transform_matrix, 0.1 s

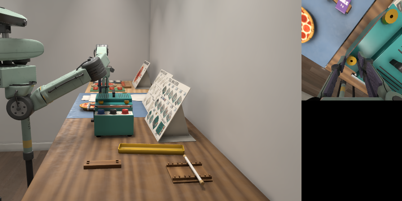R 351 503 174, 0 0 -100, 92 -39 0, 34. Base. Camera 1209 -1003 473, -34 92 -20, 94 35 2
matrix: 0.395 0.919 0.001 0.351 0.919 -0.395 0.001 0.503 0.001 0.001 -1.000 0.174; gripper: 0.034
base: 0.000 0.000 0.000

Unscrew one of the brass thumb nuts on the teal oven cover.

matrix: 0.821 0.572 0.001 0.351 0.572 -0.821 0.001 0.503 0.001 0.000 -1.000 0.174
